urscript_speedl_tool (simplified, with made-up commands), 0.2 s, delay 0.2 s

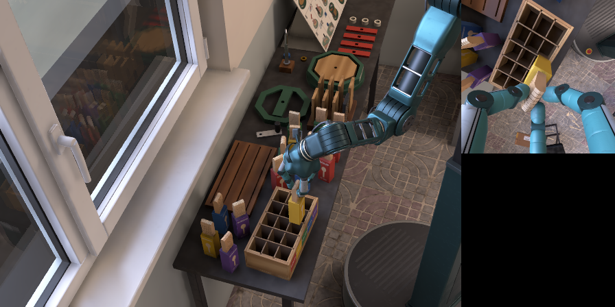R 73 1257 1025, -8 100 5, 90 9 -42, 16, tips 0 -20 153, 12 7 150, -12 7 151. Base. Camera 1527, -7 73 68, 100 9 0

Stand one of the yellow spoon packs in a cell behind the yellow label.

speedl(in_tool([-0.054, 0.000, 0.037, 0.00, 0.00, 0.00]), a=5)
rq_move(253)
set_thumb([0.000, 0.005, -0.001])
set_index([0.003, -0.005, 0.005])
set_middle([0.000, 0.000, 0.000])
set_base([0.000, 0.000, 0.00])
